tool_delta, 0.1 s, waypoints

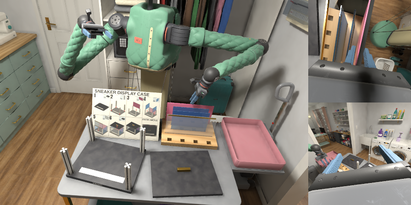R -263 365 1060, 58 7 -81, -79 -20 -58, 110. L 277 737 1032, -38 93 2, 6 0 100, 26. Base. Camera 1767, 3 59 80, 100 -5 0

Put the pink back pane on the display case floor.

R500500500500500500500 L500500500501500499500 B500500500
